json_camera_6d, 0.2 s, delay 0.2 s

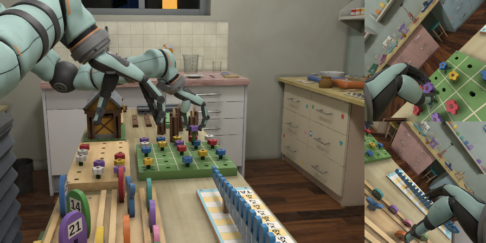R -89 -5 639, 0 98 22, 99 -3 15, 81, tips 13 -10 103, 18 89 104, 3 90 105. L 32 15 1090, -1 98 22, -99 3 -16, 20, tips 12 -23 104, 20 -56 105, 5 -56 105. Base. Camera 334, 0 -98 -22
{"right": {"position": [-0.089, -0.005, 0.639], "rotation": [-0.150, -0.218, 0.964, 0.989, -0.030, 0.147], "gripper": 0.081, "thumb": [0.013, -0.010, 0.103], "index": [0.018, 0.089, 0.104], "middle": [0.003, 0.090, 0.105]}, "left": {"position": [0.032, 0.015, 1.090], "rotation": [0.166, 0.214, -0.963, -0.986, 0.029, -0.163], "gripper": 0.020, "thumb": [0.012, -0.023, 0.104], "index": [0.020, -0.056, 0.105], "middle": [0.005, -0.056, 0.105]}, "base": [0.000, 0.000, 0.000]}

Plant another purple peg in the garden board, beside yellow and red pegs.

{"right": {"position": [-0.090, -0.005, 0.638], "rotation": [-0.151, -0.219, 0.964, 0.989, -0.030, 0.148], "gripper": 0.081, "thumb": [0.013, -0.010, 0.103], "index": [0.018, 0.089, 0.104], "middle": [0.003, 0.090, 0.105]}, "left": {"position": [0.049, 0.044, 1.092], "rotation": [0.202, 0.220, -0.954, -0.979, 0.043, -0.197], "gripper": 0.005, "thumb": [0.013, -0.032, 0.102], "index": [0.019, -0.052, 0.104], "middle": [0.005, -0.053, 0.103]}, "base": [0.000, 0.000, 0.000]}
